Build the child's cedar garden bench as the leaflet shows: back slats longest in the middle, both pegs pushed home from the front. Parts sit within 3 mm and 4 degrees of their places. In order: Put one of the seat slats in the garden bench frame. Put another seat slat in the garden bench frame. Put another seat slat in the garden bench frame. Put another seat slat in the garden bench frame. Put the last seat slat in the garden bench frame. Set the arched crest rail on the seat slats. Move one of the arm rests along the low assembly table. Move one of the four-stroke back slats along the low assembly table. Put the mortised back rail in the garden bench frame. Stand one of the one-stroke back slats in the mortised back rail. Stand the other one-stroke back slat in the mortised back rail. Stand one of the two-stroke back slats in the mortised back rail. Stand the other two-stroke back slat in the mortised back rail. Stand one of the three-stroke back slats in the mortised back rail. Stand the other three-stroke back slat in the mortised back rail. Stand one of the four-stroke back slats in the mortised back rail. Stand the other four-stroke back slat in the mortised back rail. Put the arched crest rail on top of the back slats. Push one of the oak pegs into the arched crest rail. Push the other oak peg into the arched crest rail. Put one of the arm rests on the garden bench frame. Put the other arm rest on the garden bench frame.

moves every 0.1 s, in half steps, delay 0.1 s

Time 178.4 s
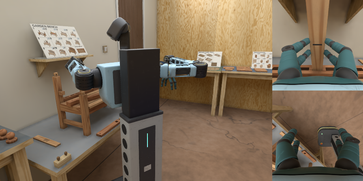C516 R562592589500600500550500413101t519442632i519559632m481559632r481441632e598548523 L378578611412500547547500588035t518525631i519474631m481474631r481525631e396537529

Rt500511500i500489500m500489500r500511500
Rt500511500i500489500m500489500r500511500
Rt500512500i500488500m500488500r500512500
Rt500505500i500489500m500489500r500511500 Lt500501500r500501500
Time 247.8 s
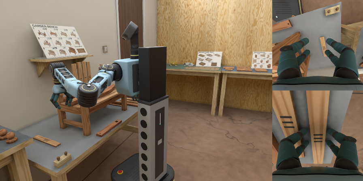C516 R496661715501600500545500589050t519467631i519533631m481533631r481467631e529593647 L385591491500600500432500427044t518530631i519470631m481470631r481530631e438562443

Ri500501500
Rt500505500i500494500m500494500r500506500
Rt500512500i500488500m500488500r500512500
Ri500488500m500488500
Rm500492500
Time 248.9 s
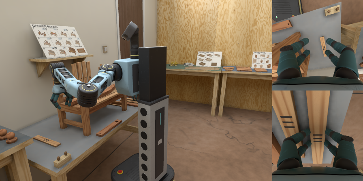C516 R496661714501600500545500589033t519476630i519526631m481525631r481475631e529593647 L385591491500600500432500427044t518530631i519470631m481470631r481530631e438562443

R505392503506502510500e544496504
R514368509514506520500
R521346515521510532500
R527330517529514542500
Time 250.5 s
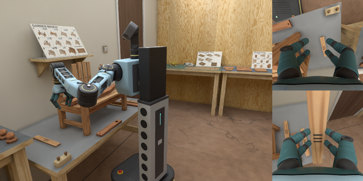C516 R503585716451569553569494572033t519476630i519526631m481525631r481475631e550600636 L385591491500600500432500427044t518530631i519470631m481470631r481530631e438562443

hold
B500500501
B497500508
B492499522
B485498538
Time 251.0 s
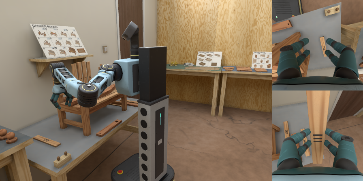C516 R502585716450569553569494572033t519476630i519526631m481525631r481475631e550600636 L385591490500600500433500426044t518530631i519470631m481470631r481530631e439562442

B480497553
B476497564
B473496572
B472496575
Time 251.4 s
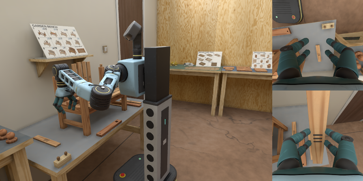C516 R484584710444569546558494581033t519476630i519526631m481525631r481475631e542600638 L400591470500600500443500418044t518530631i519470631m481470631r481530631e460562430

B472495574
B474496568
B478497560
B483498548
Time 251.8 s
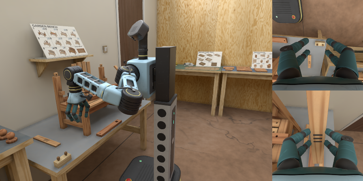C516 R459584696436569533540494591033t519476630i519526631m481525631r481475631e531600637 L426591444500600500462500408044t518530631i519470631m481470631r481530631e493562417

B488498533
B494499516
hold
hold
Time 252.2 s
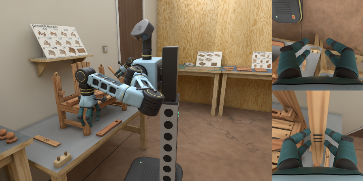C516 R448584687432569526531494595033t519476630i519526631m481525631r481475631e525600636 L441591433500600500471500404044t518530631i519470631m481470631r481530631e510562413

Rt499518494
hold
hold
R497478493503500505500
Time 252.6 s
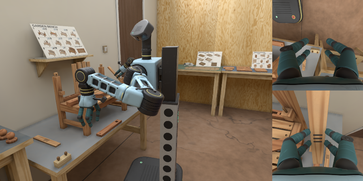C516 R448585688432569526531494595033t518476630i519525631m481525631r481475631e525600636 L441591433500600500471500404044t518530631i519470631m481470631r481530631e510562413

R490456483506502512500
R476428470508502518500
R465410455511504525500
R447402434515506534500
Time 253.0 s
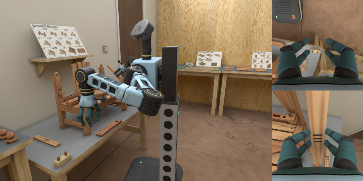C516 R447580686430565528532493595034t518476630i519525631m481525631r481475631e524600637 L441591433500600500471500404044t518530631i519470631m481470631r481530631e510562413

R431406416517508543500
R417424399518508547500
R405446386519508552500
R397472379517508551500
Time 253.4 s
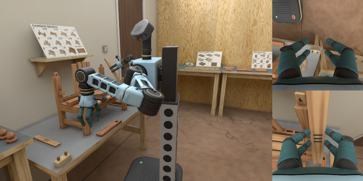C516 R437565675420549536537492593034t518476630i519525631m481525631r481475631e518601634 L441591433500600500471500404044t518530631i519470631m481470631r481530631e510562413

R391494378516508553500
R387510384515508551500e478550392
R383520393514508546500e477542388
R386526414513506540500e470528399
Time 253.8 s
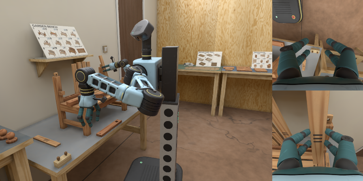C516 R420562658413523544544495590034t518476630i519525631m481525631r481475631e513609620 L441591433500600500471500404044t518530631i519470631m481470631r481530631e510562413

R393532438511504531500e467518414
R410534465509502523500e468508441
R429532486
R455522498503500507500
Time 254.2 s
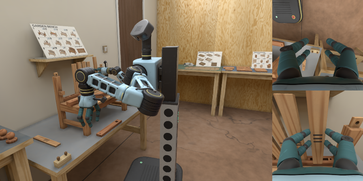C516 R403566647412504548548498588034t518476630i519525631m481525631r481475631e508612607 L441591433500600500471500404044t518530631i519470631m481470631r481530631e510562413

hold
hold
R500504502
hold
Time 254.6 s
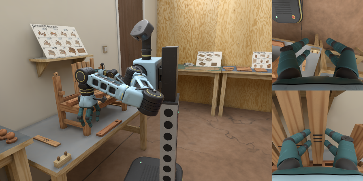C516 R397568647412501548548498588034t518476630i519525631m481525631r481475631e505612605 L441591433500600500471500404044t518530631i519470631m481470631r481530631e510562413

hold
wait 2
R503500503
hold
hold
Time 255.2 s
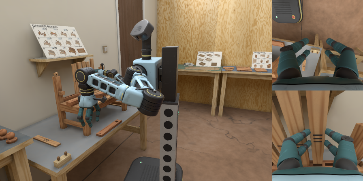C516 R397569647412501548548498588034t518476630i519525631m481525631r481475631e505612605 L441591433500600500471500404044t518530631i519470631m481470631r481530631e510562413

R503500503
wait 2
R504500501
R506504501500500502500
R506510499
R506512501
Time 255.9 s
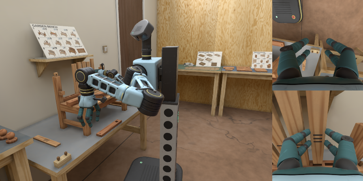C516 R397569647412501548548498588034t518476630i519525631m481525631r481475631e506612605 L441591433500600500471500404044t518530631i519470631m481470631r481530631e510562413

R504514501
R502514500498500500500
R502516500
R502516500t501518494i499470487m499468486r499530487
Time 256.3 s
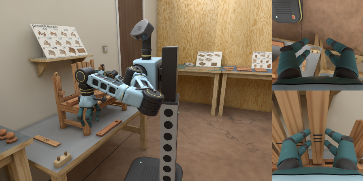C516 R397571647412501548548499588034t518476630i519525631m481525631r481475631e507613604 L441591433500600500471500404044t518530631i519470631m481470631r481530631e510562413

R504516501
R504514501i499470487m499469486r499530486
R504514501
R504514501
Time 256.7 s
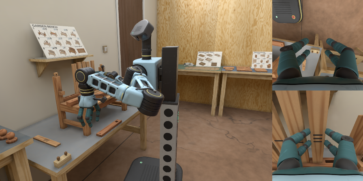C516 R397574647412501548548499588034t519476630i519526631m481525631r481475631e508613603 L441591433500600500471500404044t518530631i519470631m481470631r481530631e510562413

R504514501
R503516503
R501516502
R502516500
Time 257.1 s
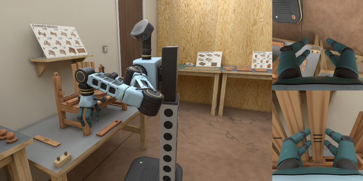C516 R398576647412501548548499588033t519476630i519526631m481525631r481475631e509614602 L441591433500600500471500404044t518530631i519470631m481470631r481530631e510562413

R502512500
hold
hold
hold
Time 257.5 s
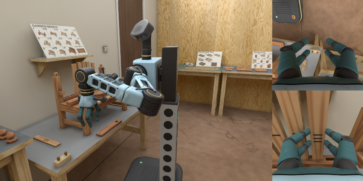C516 R397578647412501548548499588033t519476630i519525631m481525631r481475631e510614601 L441591433500600500471500404044t518530631i519470631m481470631r481530631e510562413

Rt500509498i499484495m499483495r499516495
Rt499500500i500501500m500499500r500499500
Rt500498500i500502500m500502500r500498500
Rt500497500i500504500m500504500r500497500
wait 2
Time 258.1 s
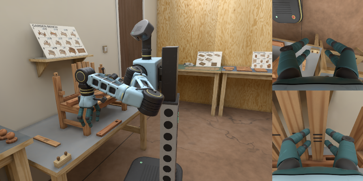C516 R397578647412501548548499588039t519473630i519528631m481528631r481472631e510614601 L441591433500600500471500404044t518530631i519470631m481470631r481530631e510562413

Rr500499500
hold
R513500495
R534500485e530508493
R557500476e550512487
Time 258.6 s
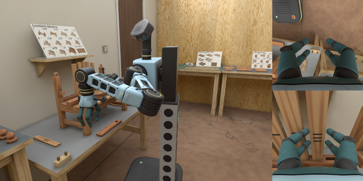C516 R398578647412501548548499588042t519472630i519530631m481530631r481471631e510614601 L441591433500600500471500404044t518530631i519470631m481470631r481530631e510562413

R579498471499500498500t500499500m500501500r500499500e567514485
R595500495490502489500e571508504
R609502536479504475500t500498500
R612506583470504460500
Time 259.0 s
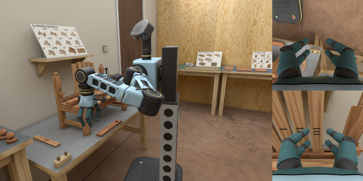C516 R408578643412503548548500588043t519471630i519530631m481530631r481471631e519616599 L441591433500600500471500404044t518530631i519470631m481470631r481530631e510562413

R608512618463504448500
R607518634458502441500e503460628
R610524638457500437500t499500501
R617532634456498434500
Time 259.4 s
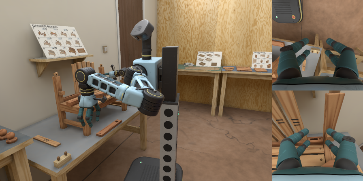C516 R424581658417531546550504587044t519470630i519530631m481530631r481471631e524614613 L441591433500600500471500404044t518530631i519470631m481470631r481530631e510562413

R622540627458496433500
R622554619458496433500
R616574609460496433500
R605598596464496436500
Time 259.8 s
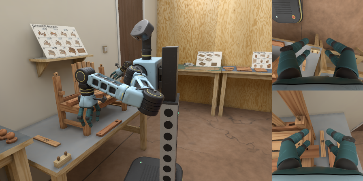C516 R442589677433566534550505586044t518470631i519530631m481530631r481471631e525605629 L441591433500600500471500404044t518530631i519470631m481470631r481530631e510562413

R594622583469498439500
R586636571472498442500
R583642567476498443500
R586644563478496446500e517466533
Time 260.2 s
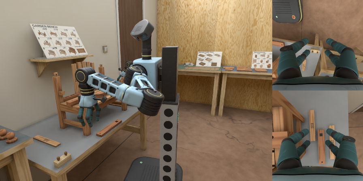C516 R457606691458589519550505587044t518470631i519530631m481530631r481471631e527599638 L441591433500600500471500404044t518530631i519470631m481470631r481530631e510562413

R590642564478494446500
R587638559481496450500
R577630551483496457500
R559616538489498469500
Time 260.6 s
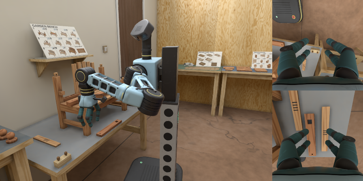C516 R469626699482598507549503587044t518470631i519530631m481530631r481471631e529594643 L441591433500600500471500404044t518530631i519470631m481470631r481530631e510562413

R540600524493498478500
R524572512
R511544505
R506520501
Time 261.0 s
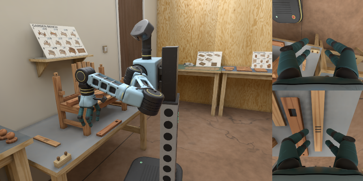C516 R478645705499600499548501588044t518470631i519530631m481530631r481471631e525591645 L441591433500600500471500404044t518530631i519470631m481470631r481530631e510562413

hold
hold
hold
hold
hold
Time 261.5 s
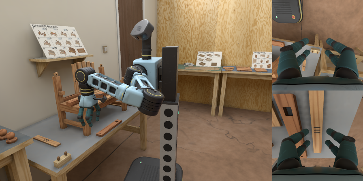C516 R479648705500600500548500588044t518470631i519530631m481530631r481471631e525592645 L441591433500600500471500404044t518530631i519470631m481470631r481530631e510562413

R500498500
R499498498
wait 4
R500522498t500494500i500506500m500505500r500494500
R501544496
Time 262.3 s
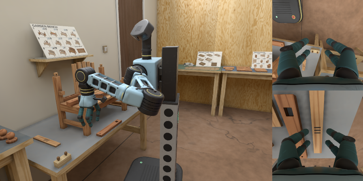C516 R478647705500600500547500588044t518470631i519530631m481530631r481471631e525592644 L441591433500600500471500404044t518530631i519470631m481470631r481530631e510562413

R501558496i500505500
R501560496i500502500
R500554498
R500546498
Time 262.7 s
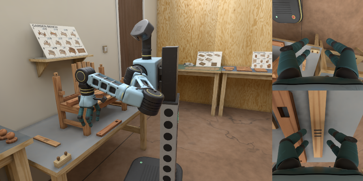C516 R478655705500600500548500588055t518464631i519535631m481535631r481465631e523593643 L441591433500600500471500404044t518530631i519470631m481470631r481530631e510562413

R500532498
hold
hold
hold
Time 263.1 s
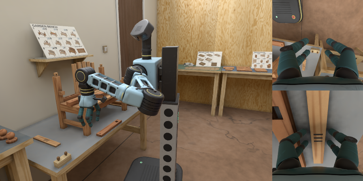C516 R478661704500600500548500588055t518464631i519535631m481535631r481465631e521593643 L441591433500600500471500404044t518530631i519470631m481470631r481530631e510562413

Rm500501500
hold
R502500500500498500500t500506500i500494500m500494500r500506500
Rt500512500i500488500m500488500r500512500
Rt500512500i500488500m500488500r500512500
Rt500512500i500488500m500488500r500512500
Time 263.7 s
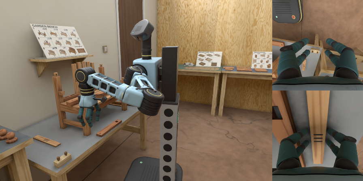C516 R478661704500600500547500588046t518469631i519531631m481531631r481469631e521593643 L441591433500600500471500404044t518530631i519470631m481470631r481530631e510561413

Rt500504499i500493499m500493498r500506499
Rt500512495i500481493m500481493r500518494
Rt500519492i500469487m500469487r500529488
Rt500521492i500468486m500468486r500531486
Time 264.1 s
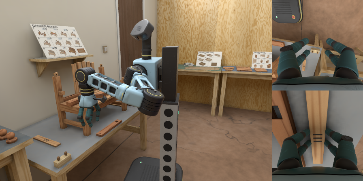C516 R478661705500600500547500588034t518475631i519526631m481526631r481475631e521593643 L441591433500600500471500404044t518530631i519470631m481470631r481530631e510562413

R500496498
R500476498r500530487
R500450498
R497420495501500504500
R491398488504500509500
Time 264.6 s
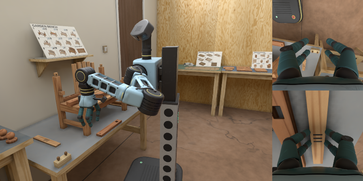C516 R478658704500600500547500588034t518475630i519525631m481525631r481476631e522593643 L441591433500600500471500404044t518530631i519470631m481470631r481530631e510562413

R479378475509500516500
R468360462513500525500
R458348451517500533500
R453344444520498539500e536520480
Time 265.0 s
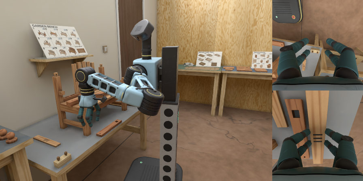C516 R475642702493600504547500588034t518476630i519525631m481525631r481476631e529594642 L441591433500600500471500404044t518530631i519470631m481470631r481530631e510561413

R450344439521498542500e523520479
R447344436523498544500e510518482
R443346435523498544500
R439348435523496544500
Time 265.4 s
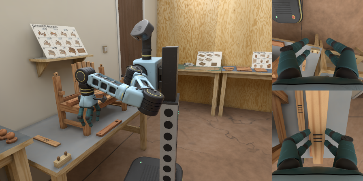C516 R467618693472595516546499589034t518476630i519525631m481525631r481476631e534598639 L441591433500600500471500404044t518530631i519470631m481470631r481530631e510562413

R438352432521494544500
R434354429521492544500
R428356428521490544500
R423362425519488543500
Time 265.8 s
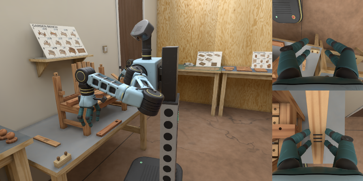C516 R457595684452584526545498589034t518476630i519525631m481525631r481476631e531599637 L441591433500600500471500404044t518530631i519470631m481470631r481530631e510562413

R417372417519486541500
R411384407517484541500e449488509
R406406392516486539500
R403426379514488536500
